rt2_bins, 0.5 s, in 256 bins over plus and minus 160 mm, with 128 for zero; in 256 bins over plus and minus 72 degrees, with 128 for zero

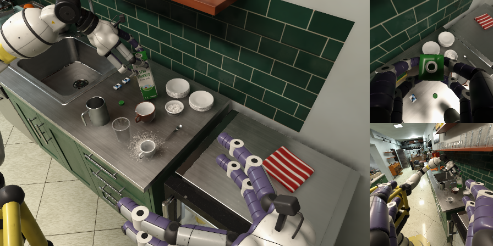R 487 17 469, -32 93 -17, 95 30 -12, 202, tips 29 -117 235, 29 116 235, -29 116 235, -29 -116 235. L 621 765 205, 62 -14 -77, -22 -97 0, 59, tips 30 43 233, 29 -42 234, -29 -35 232, -29 36 232. Camera 372 -210 910, 30 60 -74, 90 -43 2

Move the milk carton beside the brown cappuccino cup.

0 128 128 128 128 128 128 0 128 128 128 128 128 128 128 128 128 128 128 128 124 102 176 128 128 128 199 128 128 128 128 128 128 128 127 129 128 129 129
